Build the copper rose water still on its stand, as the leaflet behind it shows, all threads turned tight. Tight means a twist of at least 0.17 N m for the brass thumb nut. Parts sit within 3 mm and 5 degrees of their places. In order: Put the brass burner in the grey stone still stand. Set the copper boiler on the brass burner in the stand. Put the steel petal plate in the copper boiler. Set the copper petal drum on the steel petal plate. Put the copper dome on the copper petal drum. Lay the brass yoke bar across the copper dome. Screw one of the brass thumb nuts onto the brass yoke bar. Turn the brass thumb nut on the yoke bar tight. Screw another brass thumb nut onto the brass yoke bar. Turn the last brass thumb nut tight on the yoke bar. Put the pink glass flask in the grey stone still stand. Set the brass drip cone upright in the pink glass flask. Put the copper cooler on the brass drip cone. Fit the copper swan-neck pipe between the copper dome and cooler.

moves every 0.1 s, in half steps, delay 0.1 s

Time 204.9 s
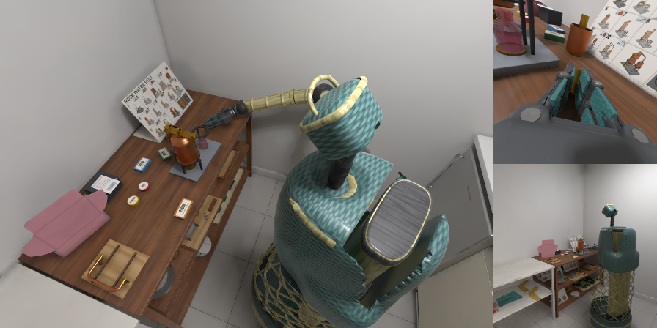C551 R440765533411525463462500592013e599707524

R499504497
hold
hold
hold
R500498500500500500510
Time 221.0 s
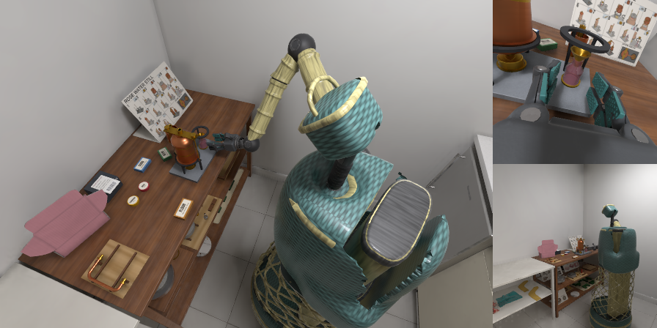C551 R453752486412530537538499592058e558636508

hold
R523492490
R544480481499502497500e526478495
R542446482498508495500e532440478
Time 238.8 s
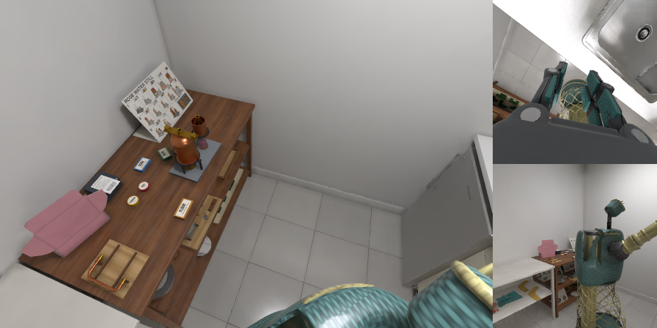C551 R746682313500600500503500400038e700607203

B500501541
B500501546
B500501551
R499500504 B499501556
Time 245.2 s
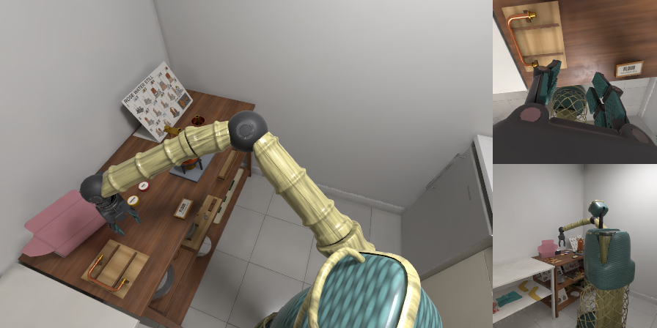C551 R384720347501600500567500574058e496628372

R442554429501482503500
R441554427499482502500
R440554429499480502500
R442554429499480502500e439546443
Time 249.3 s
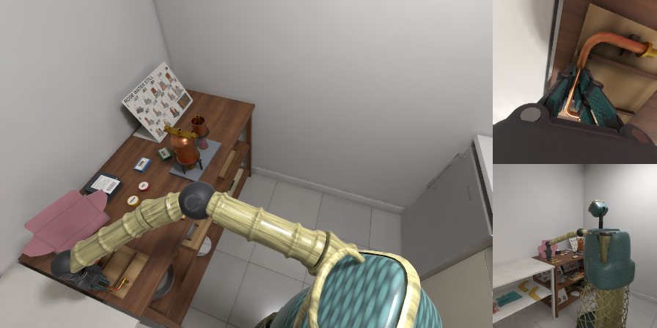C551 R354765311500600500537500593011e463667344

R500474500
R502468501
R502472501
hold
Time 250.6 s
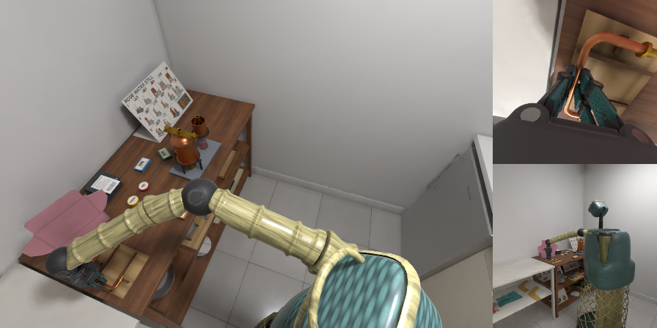C551 R355759311500600500537500593011e464669348

Re505542519
hold
hold
hold
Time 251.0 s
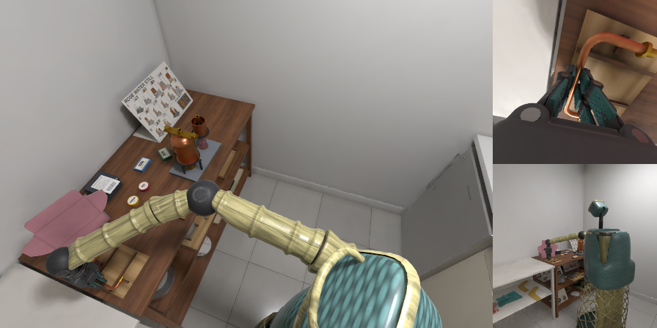C551 R355759311500600500537500593011e465677352

R503470508497504503500
R510444519493510506500
R522434548488516508500
R535440570483518510500
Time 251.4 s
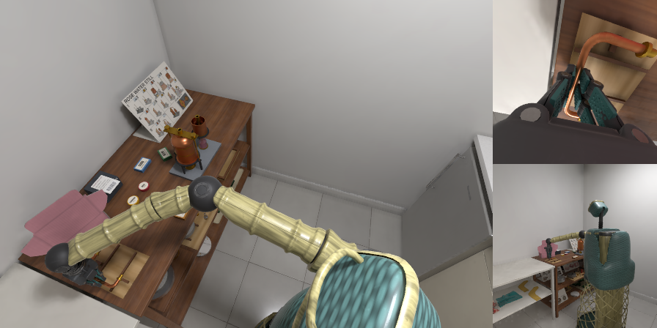C551 R355753313498600498541503591011e467673356

R540440587480520512500
R544442589480522512500
R543442586482522512500
R542444588481522514500
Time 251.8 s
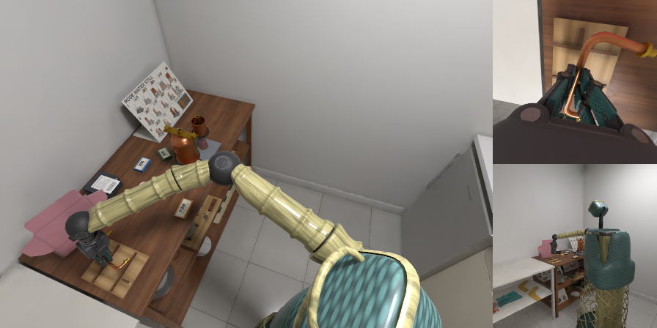C551 R364741330488598486553518583011e483667377

R542444588480522513500
R542444588480522512500
R540442587482522512500
R541444585482520512500
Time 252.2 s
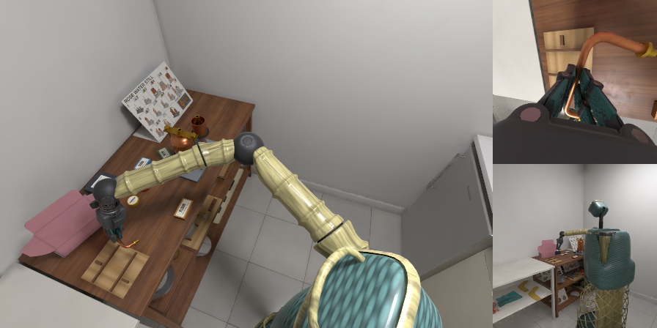C551 R373729349475594476563534570011e502664395

R542444588484520513500
R540444589485522516500
R541444585486522518500
R541444585488522519500e596508545
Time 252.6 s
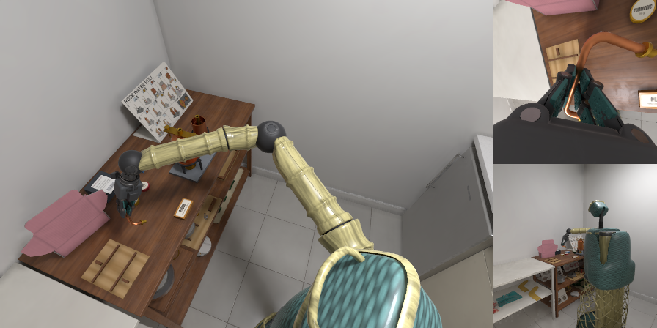C551 R382717368461587471568549554011e522664407

R540442587490522520500
R540444589490522520500
R540442587492520520500
R543444586492522520500
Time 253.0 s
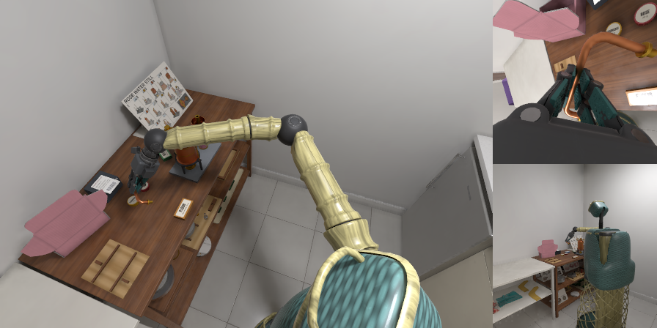C551 R391704387444578472568563538011e543664416

R540444587490522520500
R540444587490522520500
R540444587490520520500
R540442587492522520500
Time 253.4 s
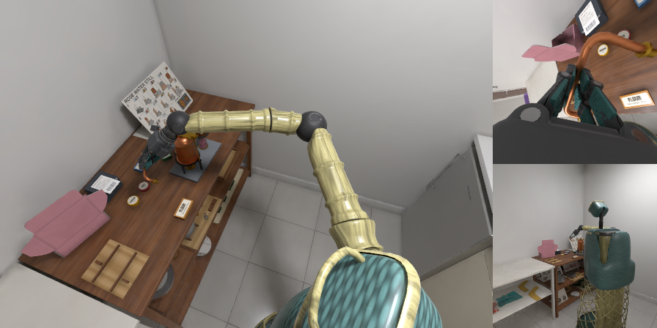C551 R400692406429566477562575523011e561665420

R540442587494522521500
R540442587497522523500e566512507
R540444587500522522500
R540444587500522522500
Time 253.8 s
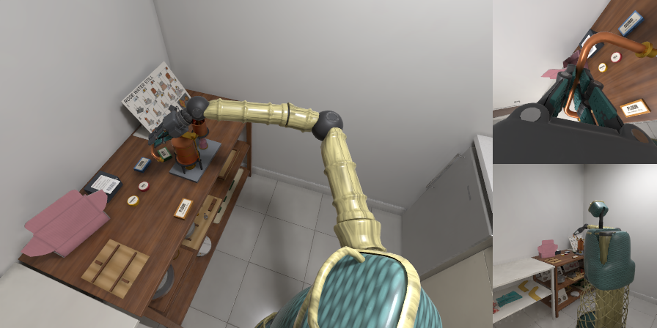C551 R410678427415551489551586509011e579667422

R542442588500522522500
R543442586501522524500
R542444588501522524500
R542450590501524524500
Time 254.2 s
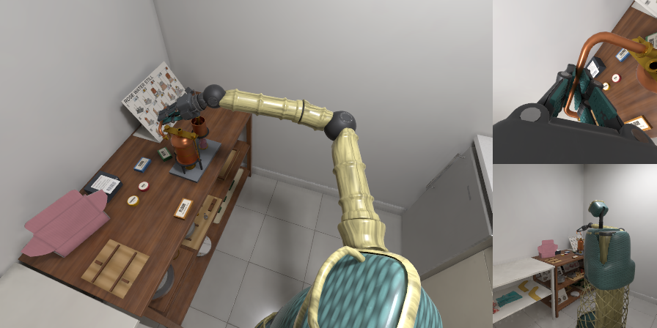C551 R420666447407536504536593502011e590667422

R542464590501526524500
R540480587503526525500
R533502567504522523500
R523522546503518519500
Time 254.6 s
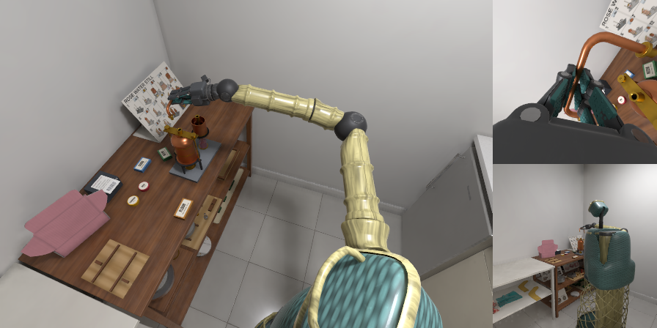C551 R429660466404519521519598498011e599668421

R514532534503514514500e519528501
R512536529502512512500e510562506
R509548521502512512500e503582508
R507558516502510512500e507586505
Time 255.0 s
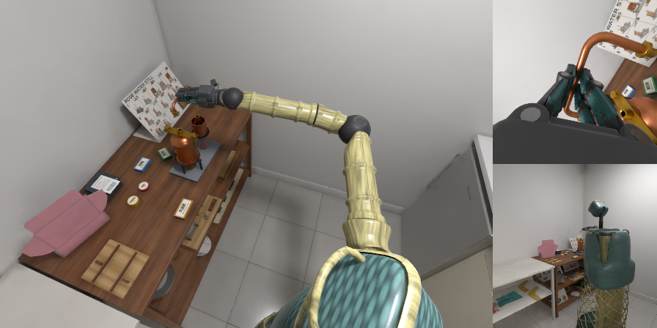C551 R432666473405510530510599498011e601674422

R504558510502510512500
R504554506503508510500e497584501
R502554501503508508500
R500538500
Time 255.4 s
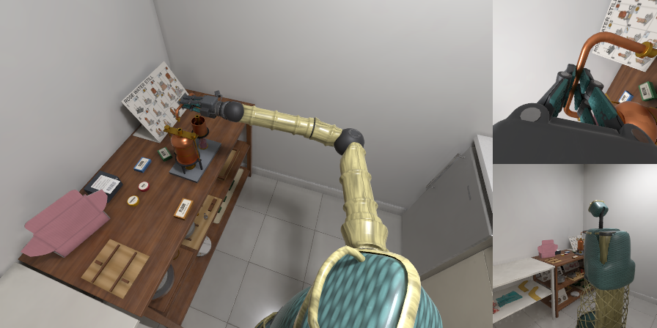C551 R433678476407503537503600499011e602691422

R500524500501504503500
R499512497
R499508497
hold
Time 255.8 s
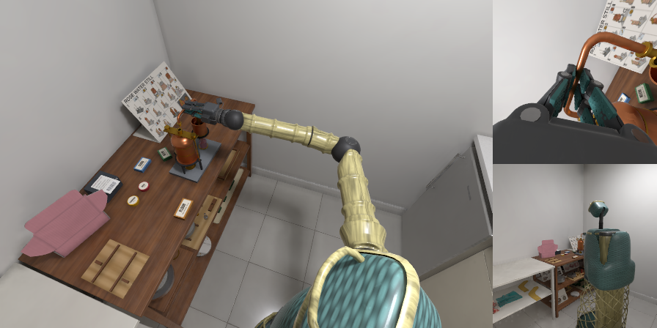C551 R433685476408500540500600500011e601701422

hold
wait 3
R499498497
R498498495
hold
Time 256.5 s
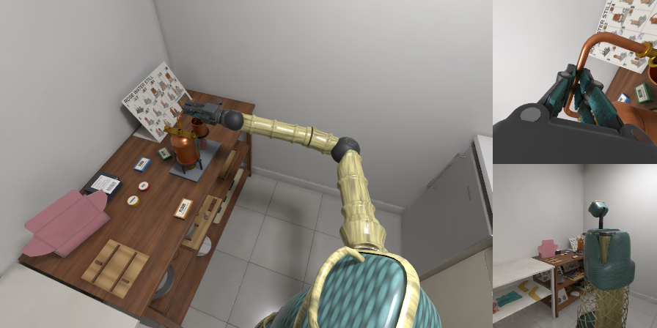C551 R433685476408500540500600500011e601701422

hold
hold
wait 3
R495508496501498503500
R493518497503498503500
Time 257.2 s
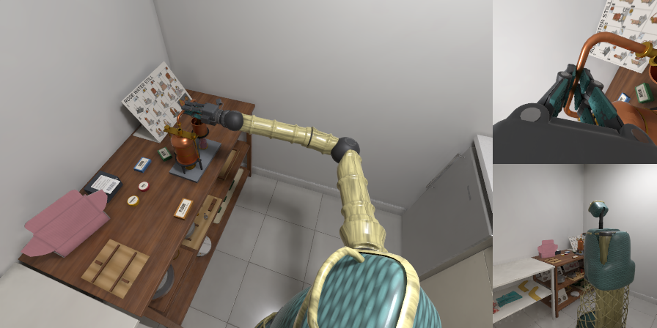C551 R433685475408500539500600500011e601702422

R493520497
R496514499
R499508497
R499508497
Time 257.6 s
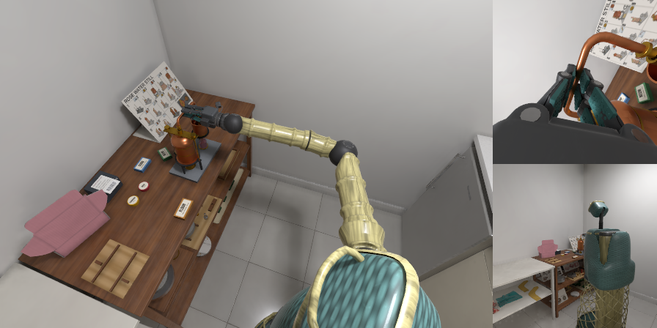C551 R432689475408499539499600501011e600707421

hold
hold
hold
R501498498
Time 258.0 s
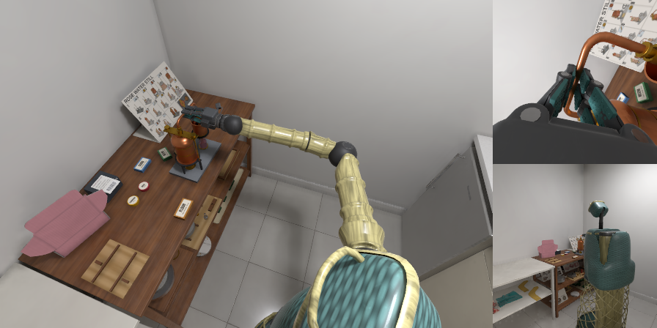C551 R432690475408499539499600501011e600707421

R501500498
R501506498
R501512498
R500514500
R500512500
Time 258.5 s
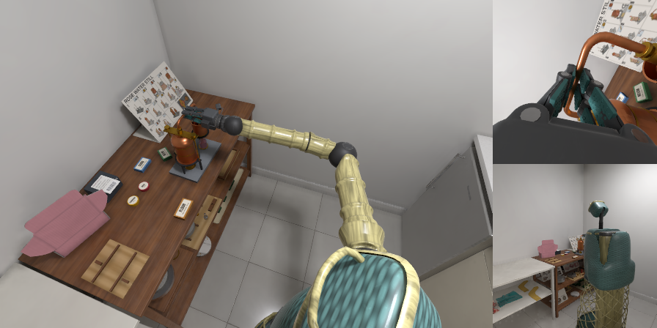C551 R432692475408498539499600501011e600709421

R499504497
R499502497
hold
hold
R501502498500500500517
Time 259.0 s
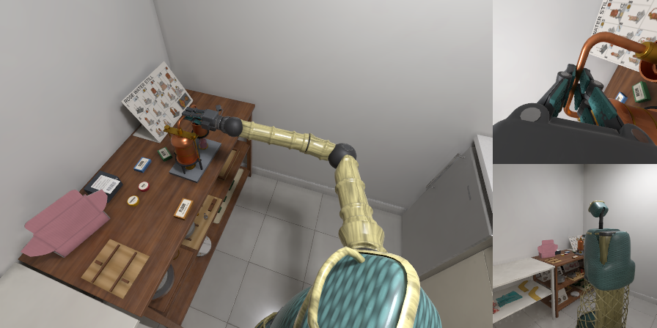C551 R432693475408498539498600501011e600710421

hold
hold
hold
R509498493
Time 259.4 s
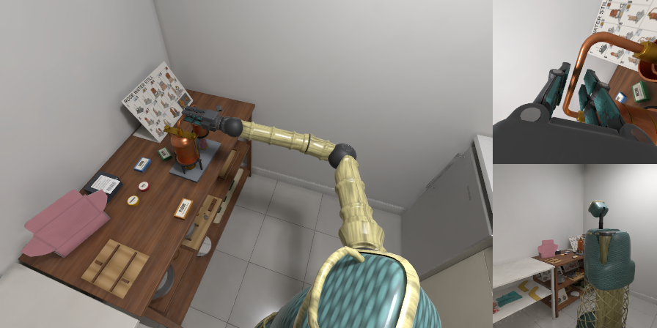C551 R432693475408498539498600501028e600710421

R529500486
R547498480
R555494477
R561490473501498498540
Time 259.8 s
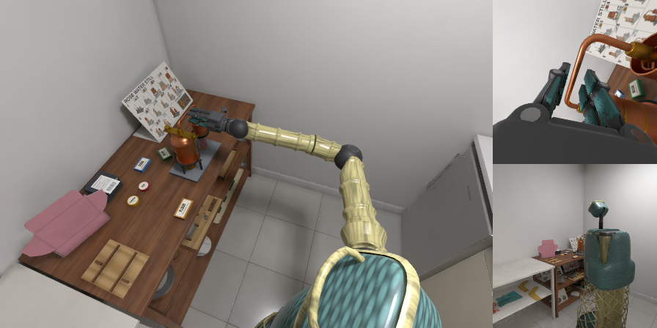C551 R441693472408498539498600501028e609710419

R571482468500498500540
R581476465500500500540
R581476465500500500528
R569474472
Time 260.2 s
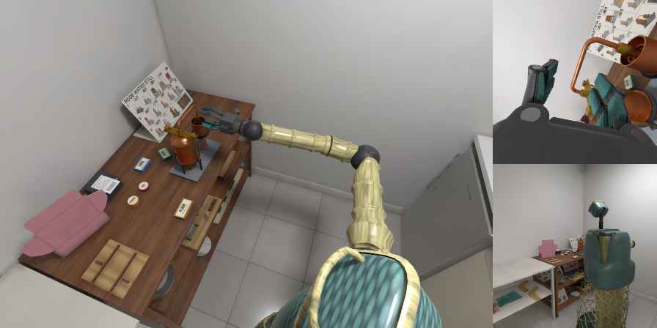C551 R455690466408499539499600501070e622708416

R550482477
R530488484
R518492492
R511494494
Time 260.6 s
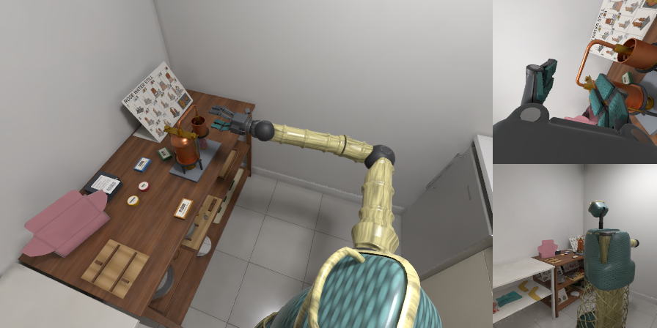C551 R465687461408499539499600500070e634703412

R506496496
R503498497
hold
hold
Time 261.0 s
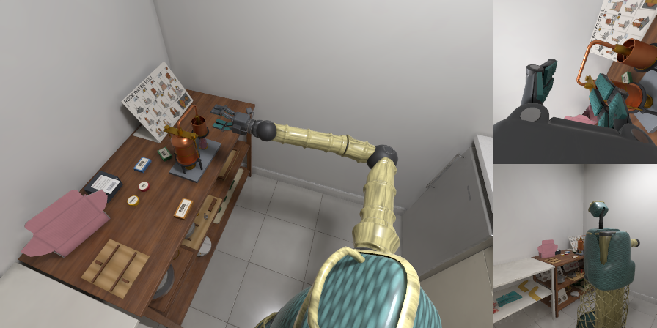C551 R467686461408499539499600500070e636702411

hold
hold
hold
hold
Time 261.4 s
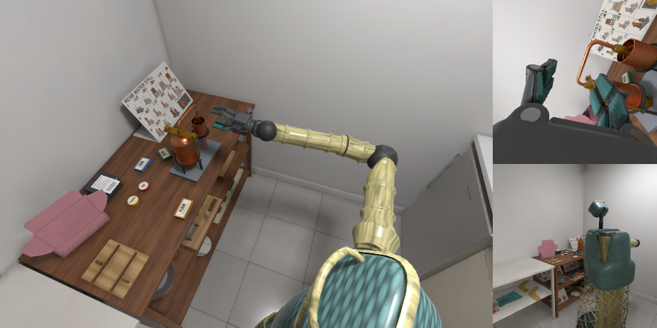C551 R467686461408498539499600501070e636702411

hold
hold
hold
hold
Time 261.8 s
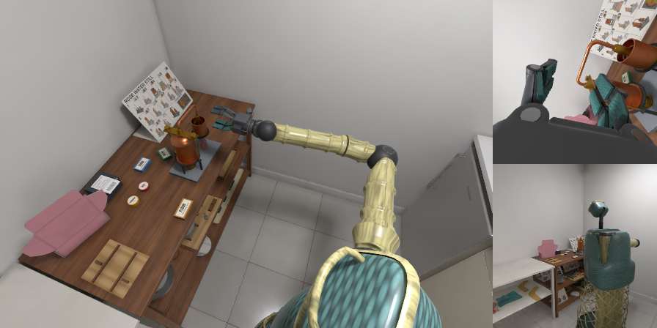C551 R467686461408498539499600501070e636702411

done
